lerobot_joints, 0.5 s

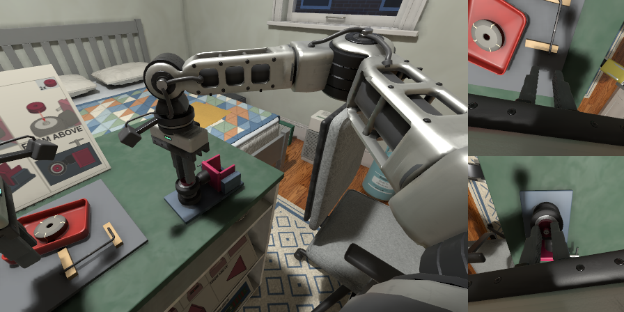R joints 102 37 -100 98 -80 86 128, 454 -146 911, 0 0 -100, 93 38 0, 16. L joints 107 35 -102 106 -77 84 -10, 417 120 921, 0 0 -100, -98 -20 0, 22. Torso joints 330. Base. Camera 113 -48 1217, 67 -44 -60, -55 -84 0
{"right_j1.pos": 102.5, "right_j2.pos": 37.1, "right_j3.pos": -99.8, "right_j4.pos": 98.2, "right_j5.pos": -80.2, "right_j6.pos": 86.4, "right_j7.pos": 127.9, "right_grip.pos": 14, "left_j1.pos": 107.2, "left_j2.pos": 35.5, "left_j3.pos": -102.4, "left_j4.pos": 106.0, "left_j5.pos": -77.1, "left_j6.pos": 84.3, "left_j7.pos": -10.1, "left_grip.pos": 20, "t1.pos": 329.7, "forward.pos": 0.0, "left.pos": 0.0, "turn_left.pos": 0.0}

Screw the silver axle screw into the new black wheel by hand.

{"right_j1.pos": 99.4, "right_j2.pos": 37.5, "right_j3.pos": -95.7, "right_j4.pos": 98.2, "right_j5.pos": -82.4, "right_j6.pos": 88.8, "right_j7.pos": 64.5, "right_grip.pos": 14, "left_j1.pos": 107.2, "left_j2.pos": 35.5, "left_j3.pos": -102.4, "left_j4.pos": 106.0, "left_j5.pos": -77.1, "left_j6.pos": 84.3, "left_j7.pos": -10.1, "left_grip.pos": 20, "t1.pos": 329.7, "forward.pos": -0.2, "left.pos": 0.0, "turn_left.pos": 0.0}
